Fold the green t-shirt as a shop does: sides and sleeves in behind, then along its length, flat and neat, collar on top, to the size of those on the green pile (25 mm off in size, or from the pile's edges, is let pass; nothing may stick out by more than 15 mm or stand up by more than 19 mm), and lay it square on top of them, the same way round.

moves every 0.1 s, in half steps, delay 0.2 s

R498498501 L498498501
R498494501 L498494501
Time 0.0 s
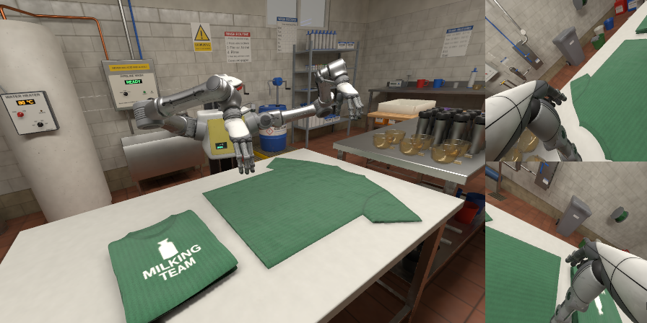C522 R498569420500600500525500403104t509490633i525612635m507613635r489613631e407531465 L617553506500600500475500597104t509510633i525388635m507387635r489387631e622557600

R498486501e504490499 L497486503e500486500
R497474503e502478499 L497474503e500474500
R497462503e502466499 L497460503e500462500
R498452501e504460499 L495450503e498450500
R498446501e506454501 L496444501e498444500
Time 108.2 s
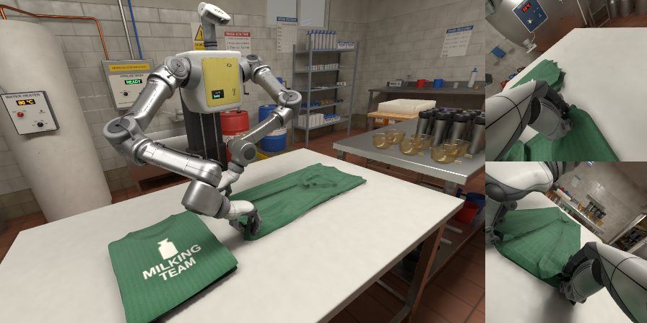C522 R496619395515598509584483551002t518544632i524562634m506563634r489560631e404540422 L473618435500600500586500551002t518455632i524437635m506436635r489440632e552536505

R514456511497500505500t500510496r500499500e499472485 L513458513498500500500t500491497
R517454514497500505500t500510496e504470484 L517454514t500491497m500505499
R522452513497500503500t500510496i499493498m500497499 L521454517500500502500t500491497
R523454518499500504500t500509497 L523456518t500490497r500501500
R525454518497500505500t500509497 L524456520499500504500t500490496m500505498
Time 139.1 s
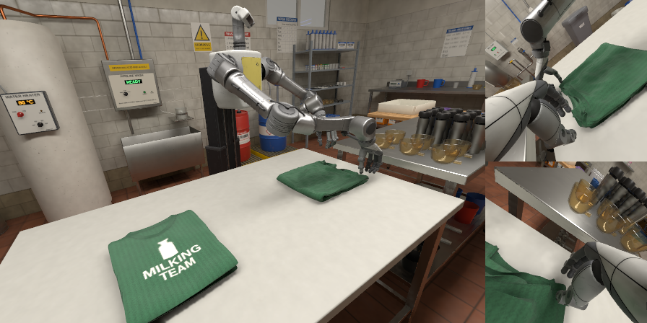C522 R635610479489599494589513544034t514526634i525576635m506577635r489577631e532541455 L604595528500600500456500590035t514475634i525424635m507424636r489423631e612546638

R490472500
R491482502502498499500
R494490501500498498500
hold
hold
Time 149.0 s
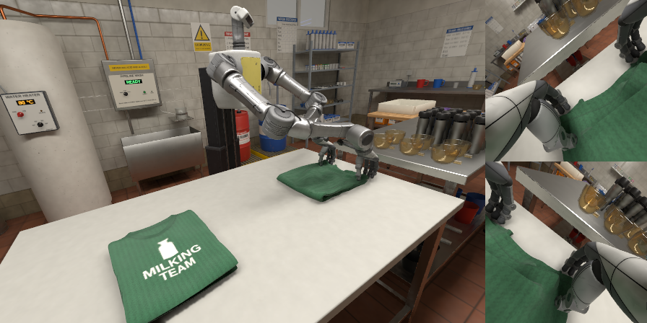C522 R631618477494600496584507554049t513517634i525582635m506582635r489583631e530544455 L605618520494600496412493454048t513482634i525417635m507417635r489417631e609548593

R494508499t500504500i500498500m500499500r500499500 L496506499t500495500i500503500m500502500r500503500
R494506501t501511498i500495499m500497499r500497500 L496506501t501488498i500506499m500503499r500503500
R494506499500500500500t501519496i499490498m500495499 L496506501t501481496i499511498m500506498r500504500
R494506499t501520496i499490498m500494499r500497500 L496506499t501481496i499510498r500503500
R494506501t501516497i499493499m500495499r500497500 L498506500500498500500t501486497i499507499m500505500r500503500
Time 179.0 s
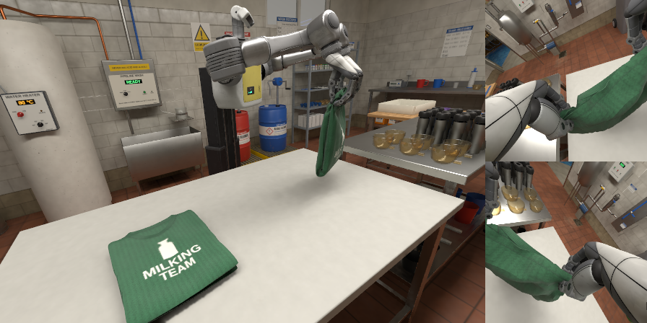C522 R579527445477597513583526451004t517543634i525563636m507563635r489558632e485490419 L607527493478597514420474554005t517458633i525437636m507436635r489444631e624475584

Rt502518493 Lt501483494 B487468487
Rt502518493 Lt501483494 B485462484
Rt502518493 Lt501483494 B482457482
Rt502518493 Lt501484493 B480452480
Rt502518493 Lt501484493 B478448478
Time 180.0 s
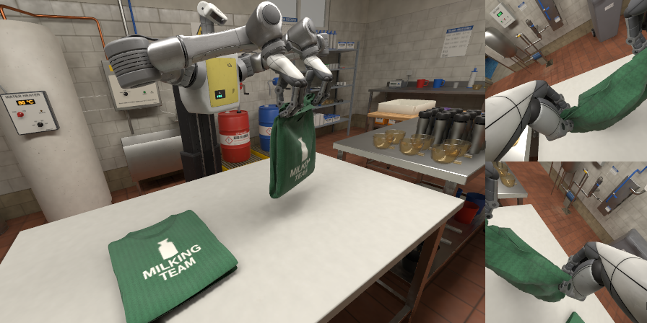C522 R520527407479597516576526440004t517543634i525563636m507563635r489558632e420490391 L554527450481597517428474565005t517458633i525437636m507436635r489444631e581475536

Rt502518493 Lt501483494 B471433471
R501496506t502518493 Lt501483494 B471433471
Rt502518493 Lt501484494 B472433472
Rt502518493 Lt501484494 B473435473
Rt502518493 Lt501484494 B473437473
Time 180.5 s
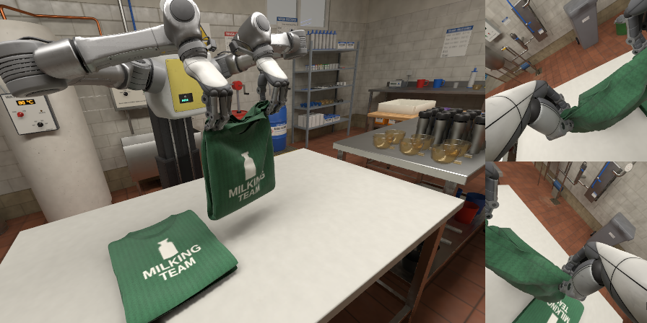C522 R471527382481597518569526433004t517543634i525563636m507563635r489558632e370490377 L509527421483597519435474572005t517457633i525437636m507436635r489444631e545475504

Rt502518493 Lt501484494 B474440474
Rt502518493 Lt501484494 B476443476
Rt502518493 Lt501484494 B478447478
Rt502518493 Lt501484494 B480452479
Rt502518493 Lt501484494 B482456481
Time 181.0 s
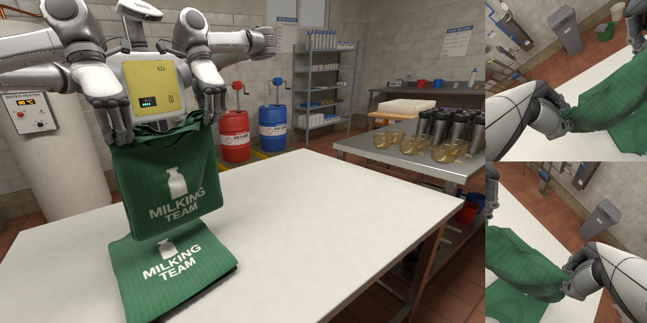C522 R424527364483597520563526427004t517543634i525563636m507563635r489558632e325490369 L465527399485597520442474577005t517458633i525437636m507436635r489444631e511475480

Rt502518493 Lt501484494 B484462484
Rt502518493 Lt501484494 B487468487
Rt502518493 Lt501484494 B490475489
Rt502518493 Lt501484494 B492481492
Rt502518493 Lt501484494 B495488495
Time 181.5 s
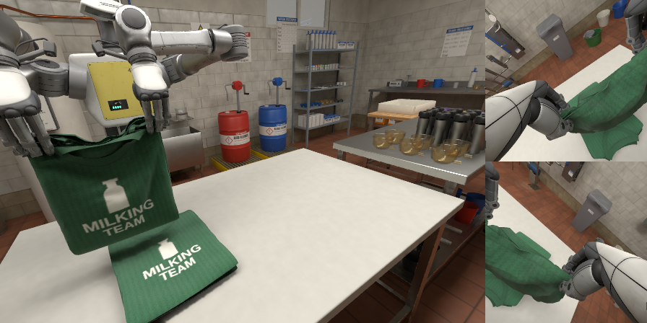C522 R393527354485597521558526423004t517543634i525563636m507563635r489558632e297490365 L437527387486597521447474581005t517458633i525437636m507436635r489444631e489475466

Rt502518493 Lt501484494
Rt502518493 Lt501484494
Rt502518493 Lt501484494
Rt502518493 Lt501484494
Rt502518493 Lt501484494
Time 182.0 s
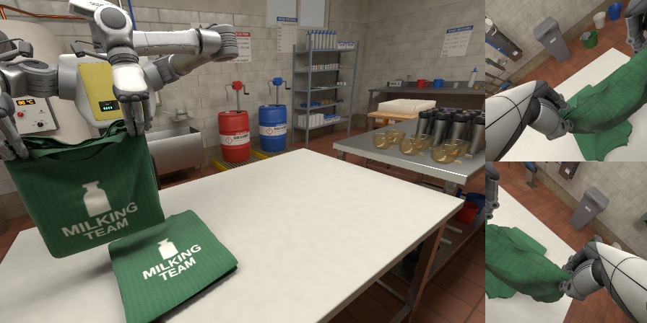C522 R388527353485597521557526422004t517543634i525563636m507563635r489558632e293490365 L432527385486597521448474581005t517458633i525437636m507436635r489444631e486475464

Rt502518493 Lt501484494
Rt502518493 Lt501484494
Rt502518493 Lt501484494
Rt502518493 Lt501484494
Rt502518493 Lt501484494
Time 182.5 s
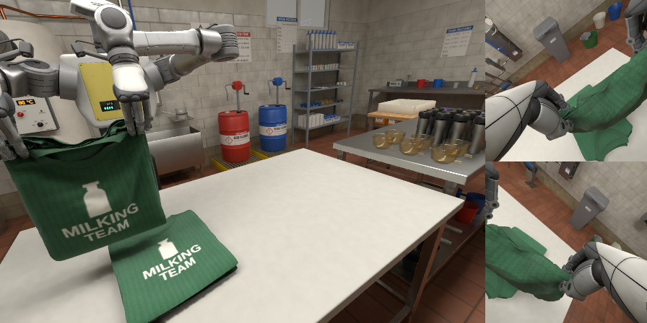C522 R387527353485597521557526422004t517543634i525563636m507563635r489558632e292490365 L431527385486597521448474581005t517458633i525437636m507436635r489444631e485475464

Rt502518493 Lt501484494
Rt502518493 Lt501484494
Rt502518493 Lt501484494
Rt502518493 Lt501484494
Rt502518493 Lt501484494
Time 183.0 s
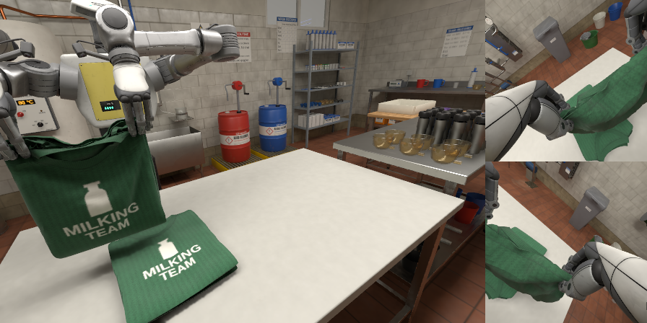C522 R388527353485597521557526422004t517543634i525563636m507563635r489558632e293490365 L431527385486597521448474581005t517458633i525437636m507436635r489444631e485475464

Rt502518493 Lt501484494
Rt502518493 Lt501484494
R501498502t502518493 L503498503t501484494
R506498499t502518493 L508498500t501484494
R514498495t502518493 L515498497t501484494
R522498493t502518493 L522498493t501484494
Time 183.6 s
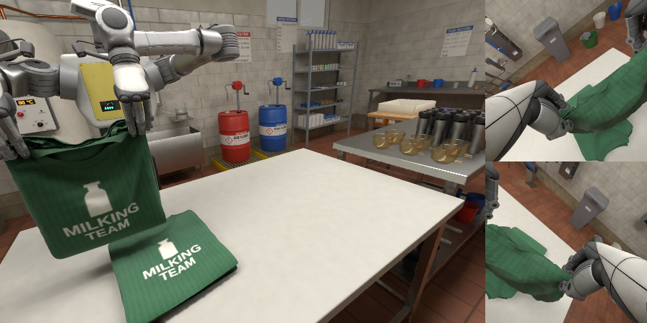C522 R388527353485597521557526422004t517543634i525563636m507563635r489558632e293490365 L432527385486597521448474581005t517458633i525437636m507436635r489444631e485475464

R529498488t502518493 L531498489500500500500t501484494
R536498486t502518493 L539498484t501484494
R543498481t502518493 L544500479500498500500t501484494
R551498477t502518493 L551500477t501484494
R558500470t502518493 L558500472t501484494
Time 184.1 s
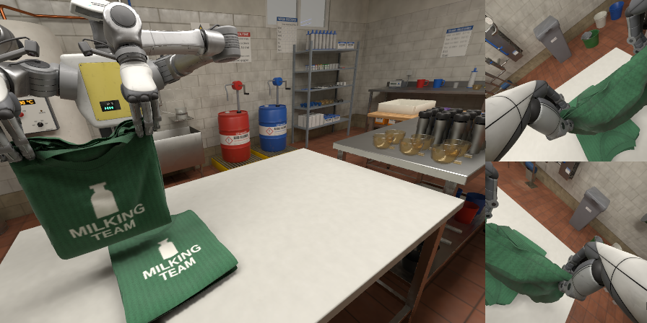C522 R396527348484596521557526422004t517543634i525563636m507563635r489558632e302492363 L441527381486597522447474581005t517458633i525437636m507436635r489444631e487476465

R565500468t502518493 L565500468t501484494
R572502463t502518493 L573502462498498500500t501484494
R575502460t502518493 L577504459t501484494
R577506459498502500500t502518493 L578504457498498500500t501484494e487506485
R576506456t502518493 L578506457t501484494
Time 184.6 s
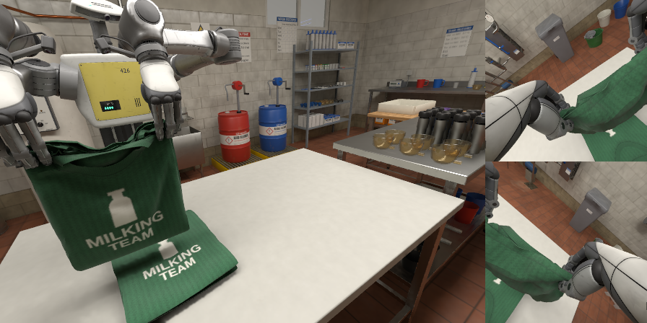C522 R412528340484596522557527423004t517543634i525563636m507563635r489558632e321494361 L456528372485596522447474580005t517458633i525437636m507436635r489444631e487478464

R572508457t502518493 L572508457499498498500t501484494
R566512462t502518493 L566512462499498498500t501484494
R557514466t502518493 L557512466499496498500t501484494
R550514469t502518493 L550514469t501484494
R541512473t502518493 L543512473t501484494
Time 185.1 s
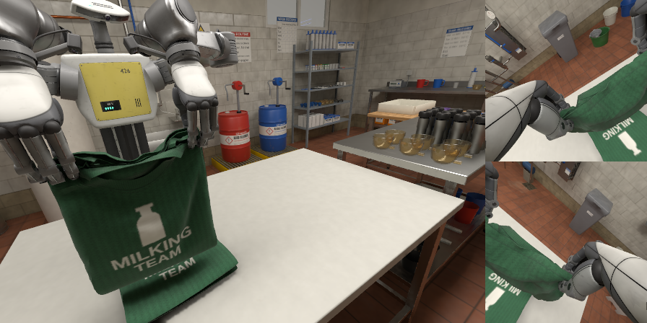C522 R431531328484596522556527422004t517543634i525563636m507563635r489558632e342494363 L476531360485596522445473579005t517458633i525437636m507436635r489444631e482481459

R536510478t502518493e556492517 L536510478t501484494
R528506484t502518493e550494516 L526508484498498500500t501484494
R521504489t502518493e544498514 L519506488t501484494
R512504493t502518493 L514502493t501484494
R507500496t502518493 L507500497t501484494
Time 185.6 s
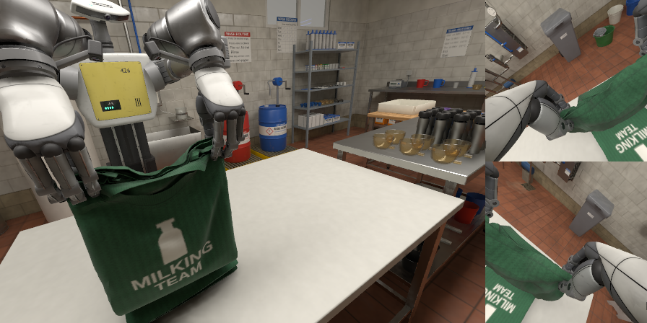C522 R441535321484596522557527422004t517543634i525563636m507563635r489558632e354493367 L486535353484596522444473578005t517458633i525437636m507436635r489444631e475483453

Rt502518493 Lt501484494
Rt502518493 Lt501484494
Rt502518493 Lt501484494
Rt502518493 Lt501484494
Rt502518493 Lt501484494
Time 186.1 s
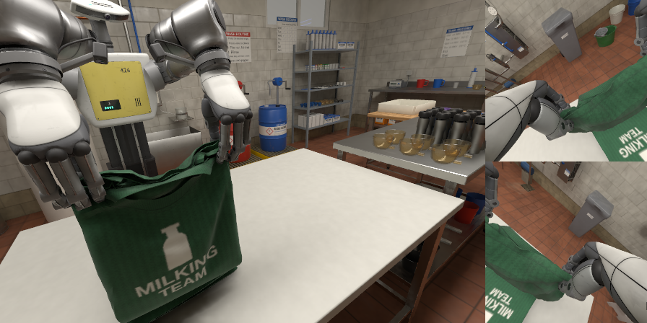C522 R443535320485597521557526422004t517543634i525563636m507563635r489558632e356493368 L487535352485597521444474578005t517458633i525437636m507436635r489444631e474484452

Rt502518493 Lt501484494
R497498503t502518493 Lt501484494
Rt502518493 Lt501484494
R497498503t502518493 Lt501484494
Rt502518493 Lt501484494
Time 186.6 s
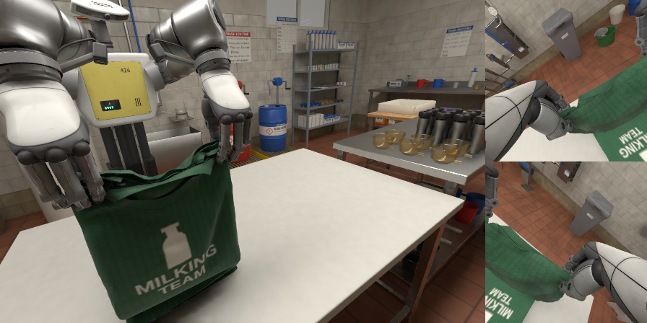C522 R443535320485597521557526422004t517543634i525563636m507563635r489558632e355493367 L487535352485597521444474578005t517458633i525437636m507436635r489444631e474484452

Rt502518493 Lt501484494
Rt502518493 Lt501484494
Rt502518493 Lt501484494
Rt502518493 Lt501484494
R499498504t502518493 Lt501484494
R502500500t502518493 L499500504t501484494
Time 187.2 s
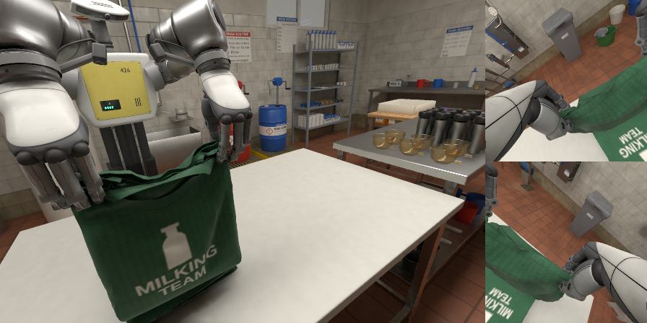C522 R443535320485597521557526422004t517543634i525563636m507563635r489558632e355493367 L487535352485597521444474578005t517458633i525437636m507436635r489444631e474484452

R502502499500498500500t502518493 L500504502500498500500t501484494
R503504497t502518493 L500506502500496500500t501484494
R503508495498498500500t502518493 L500508502t501484494
R503510495498496500500t502518493 L500510502498496500500t501484494
R503514497498496500500t502518493 L499514504499496498500t501484494
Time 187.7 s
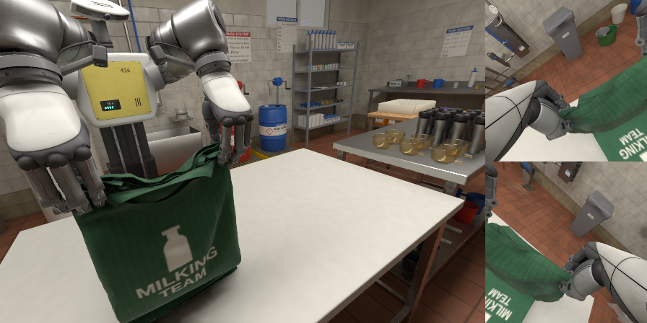C522 R444537318484597521558526423004t517543634i525563636m507563635r489558632e357494368 L488537351484597521442474577005t517458633i525437636m507436635r489444631e473484451

R502516499499496498500t502518493 L499518506499496498500t501484494
R501520502497498497500t502518493 L497522505497498497500t501484494
R496526507495500497500t502518493 L496526509495500497500t501484494
R491532514493500494500t502518493 L492530515493500496500t501484494
R487534520491500494500t502518493 L487534522491500494500t501484494e528522521
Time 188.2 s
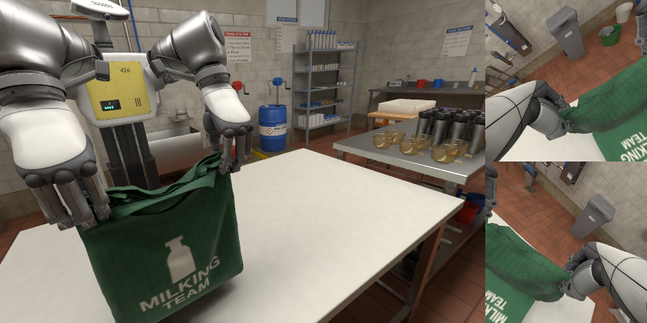C522 R444544317486597517560522423004t517543634i525563636m507563635r489558632e357497368 L487543351486597518440478577005t517458633i526437636m507436635r489444631e475488452

R484534523490500491500t502518493 L484536525489500493500t501484494e532520530
R483536527490500491500t502518493 L483536529490500491500t501484494
R479536528490500491500t502518493e454534493 L483536531490500491500t501484494
R479534530490500491500t502518493 L479534530488500491500t501484493
R476536533488500491500t502517493i498487495 L478536532487502493500t501484493
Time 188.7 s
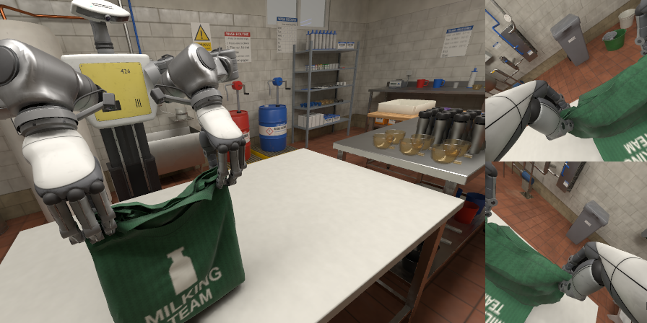C522 R441552322493599509561512422004t517543634i525563636m507563635r489558632e343507365 L484552356493599509438488578005t517457633i526437636m507436635r489444631e485493461

R475536537488502489500t502517493 L478536534488502491500t501484494
R474536539488502489500t502517493 L477536536488502491500t501484494
R474536539488502491500t502517493 L475538537488502491500t501484494
R472536539488502491500t502517493 L475536537486502491500t501484494
R474538539488500491500t502517493 L475536537486502491500t501484494
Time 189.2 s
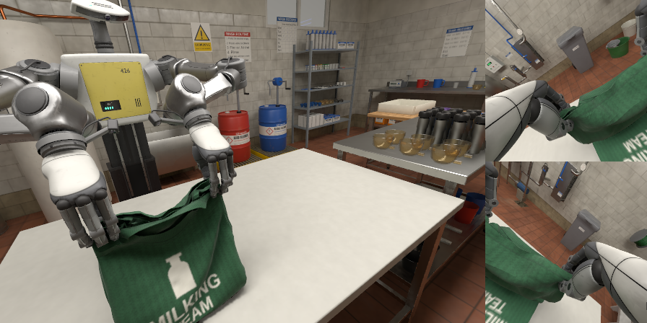C522 R434563331503600496561495421003t517544633i526563636m507563635r489558632e329517365 L478563365503600496439505579005t517457633i526437636m507436635r489444631e492501471

R472538539486500491500t502517493 L474538539488502491500t501484494e509538523
R472538541486502489500t502517493 L474540539488502491500t501484494e507538522
R472540543488502489500t501517493 L474540539486500491500t501484494e505544524
R472540543488502491500t501517493 L472540539486500491500t501484494e501546521
R472538541486500491500t501517493 L472538539486502491500t501484494
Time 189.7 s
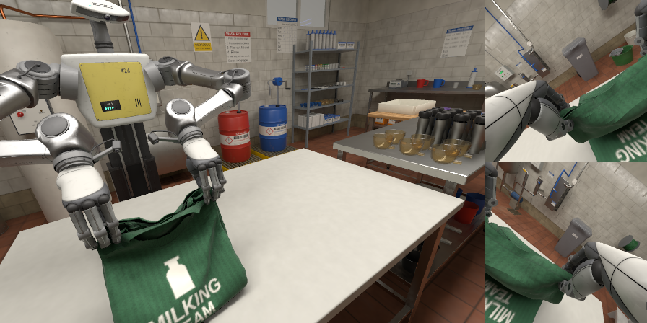C522 R428573340511598485559481421003t517544633i526563636m507563635r489558632e317529369 L472573373511598485441519579005t517457633i526437636m507436636r489444631e495511478

R472538543486500491500t501517493e468542523 L472540541488502491500t501484494
R472538543488502491500t501517493 L472538541488502491500t501484494
R472538543488502491500t501517493 L472536541488502491500t501484494m499508497
R472536543488500491500t501517493 L472534541488502491500t501484494
R472532543488500491500t501517493 L472532541488500491500t501484494e492540517
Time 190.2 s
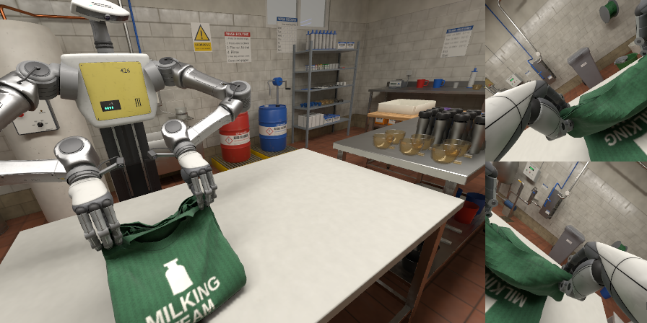C522 R421583350519594473555467424003t518544633i526563636m507564635r489558632e308541376 L465583382519594473444533576005t517457633i526437636m507436636r489444631e494523484

R472532543490500491500t501517493 L472532541489500493500t501484494e491536514
R472530541489500493500t501517493 L472530539489500493500t501484494e491534514
R475526537491500494500t501517493 L475526537491500494500t501484494
R478524534493502494500t501517493 L478522534491500494500t501484494
R479520530493502494500t501517493e483520519 L481520530493502494500t501484494
